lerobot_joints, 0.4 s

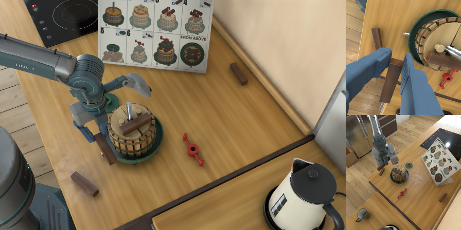R joints 18 9 101 0 70 54, 476 -147 193, 0 0 -100, 95 31 0, 23. Torso joints 113. Base. Camera 520 -807 1166, 14 56 -81, 97 -24 1
{"j1.pos": 18.3, "j2.pos": 9.0, "j3.pos": 101.0, "j4.pos": 0.1, "j5.pos": 70.2, "j6.pos": 53.6, "grip.pos": 25, "t1.pos": 113.0, "forward.pos": 0.0, "left.pos": 0.0, "turn_left.pos": 0.0}

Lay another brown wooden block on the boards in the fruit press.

{"j1.pos": 8.6, "j2.pos": 8.9, "j3.pos": 91.1, "j4.pos": 0.4, "j5.pos": 80.2, "j6.pos": 98.7, "grip.pos": 0, "t1.pos": 113.0, "forward.pos": 0.0, "left.pos": -0.1, "turn_left.pos": 0.0}
